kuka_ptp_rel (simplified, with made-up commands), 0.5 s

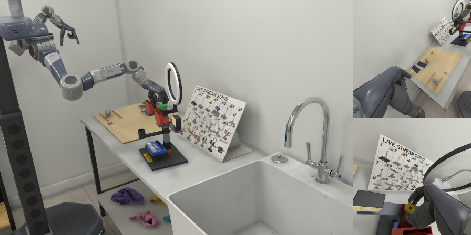R joints 75 61 -79 80 36 -65 40, 527 -501 244, 0 -1 -100, 82 -57 0, 25, tips 15 27 124, 23 67 125, 6 67 125, -10 40 66, -21 39 59. L joints 92 80 -49 110 108 -96 0, 348 330 495, -8 -16 -98, -91 42 0, 62, tips 15 5 124, 15 -99 126, 6 -44 74, -10 -40 66, -21 -40 59. Torso joints 743. Base. Camera -224 -2049 828, 45 82 -36, 86 -50 -8

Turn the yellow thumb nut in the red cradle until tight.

R: PTP_REL {A1 -19.21, A2 0.19, A3 7.75, A4 -12.09, A5 -16.95, A6 -29.65, A7 47.85}
R: GRIP(7.5)
R: SET_thumb({thumb_x 0.5, thumb_y 7.3, thumb_z -1.6})
R: SET_index({index_x -0.3, index_y -5.0, index_z -1.0})
R: SET_middle({middle_x -0.4, middle_y -3.9, middle_z -0.7})
R: SET_ring({ring_x 0.1, ring_y 0.1, ring_z -3.9})
R: SET_little({little_x 0.0, little_y 0.6, little_z -4.2})
L: PTP_REL {A1 0.04, A2 -0.09, A3 -0.06, A4 0.11, A5 -0.07, A6 0.04, A7 0.00}
L: GRIP(61.2)
